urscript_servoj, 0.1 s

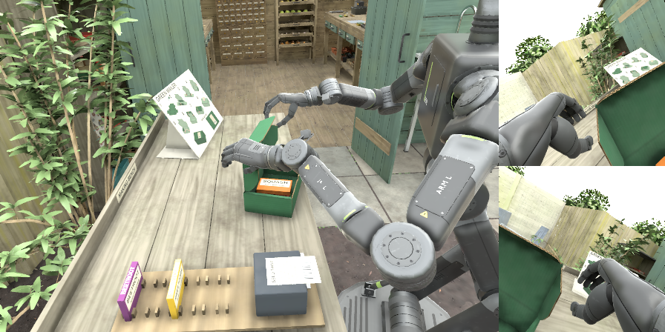R joints 23 43 -31 119 12 -44 50, 525 -162 1056, 55 31 -78, 79 9 60, 36, tips 15 21 124, 21 72 125, 4 72 125, -13 73 122, -27 75 109. L joints 35 48 -45 114 11 -41 61, 547 160 1055, 54 -31 -79, -80 10 -59, 36, tips 15 -21 124, 21 -72 125, 3 -72 125, -13 -73 122, -27 -75 110. Torso joints 392. Base. Camera 264 904 1519, 28 -81 -51, -96 -29 -5
servoj([0.3987, 0.7473, -0.5464, 2.0834, 0.2070, -0.7618, 0.8735]) # right
rq_move(158) # right
set_thumb([0.015, 0.021, 0.124]) # right
set_index([0.021, 0.072, 0.125]) # right
set_middle([0.004, 0.072, 0.125]) # right
set_ring([-0.013, 0.073, 0.122]) # right
set_little([-0.027, 0.075, 0.109]) # right
servoj([0.6060, 0.8404, -0.7805, 1.9980, 0.1889, -0.7085, 1.0594]) # left
rq_move(158) # left
set_thumb([0.015, -0.021, 0.124]) # left
set_index([0.021, -0.072, 0.125]) # left
set_middle([0.003, -0.072, 0.125]) # left
set_ring([-0.013, -0.073, 0.122]) # left
set_little([-0.027, -0.075, 0.110]) # left
set_torso([0.392])
set_base([0.000, 0.000, 0.0000])

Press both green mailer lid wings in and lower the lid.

servoj([0.5036, 0.6907, -0.6160, 1.9848, 0.2583, -0.7487, 0.8252]) # right
rq_move(159) # right
set_ring([-0.012, 0.072, 0.122]) # right
set_little([-0.028, 0.074, 0.109]) # right
servoj([0.6034, 0.8406, -0.7800, 1.9976, 0.1868, -0.7062, 1.0603]) # left
set_middle([0.004, -0.073, 0.125]) # left
set_ring([-0.013, -0.073, 0.121]) # left
set_torso([0.393])
set_base([0.000, 0.000, -0.0001])
